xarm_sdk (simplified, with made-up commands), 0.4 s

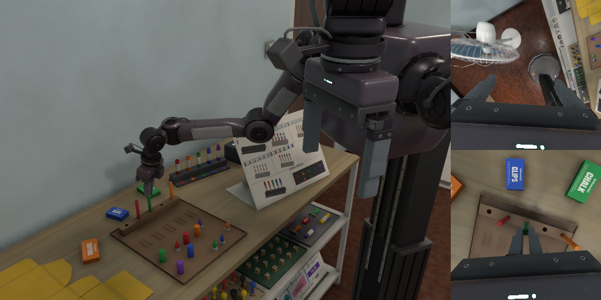R 536 -478 916, 14 -10 -98, -61 -80 -1, 10. L 397 345 1416, 0 0 -100, 0 -100 0, 110. Base. Camera 670 701 1647, -30 -84 -44, -94 34 -1
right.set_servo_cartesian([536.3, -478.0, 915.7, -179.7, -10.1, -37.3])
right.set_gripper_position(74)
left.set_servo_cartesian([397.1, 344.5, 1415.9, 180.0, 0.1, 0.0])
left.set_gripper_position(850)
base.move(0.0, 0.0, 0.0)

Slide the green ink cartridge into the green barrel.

right.set_servo_cartesian([529.4, -487.1, 961.8, -180.1, -10.0, -39.7])
right.set_gripper_position(0)
left.set_servo_cartesian([396.9, 344.9, 1415.9, 180.0, 0.2, 0.0])
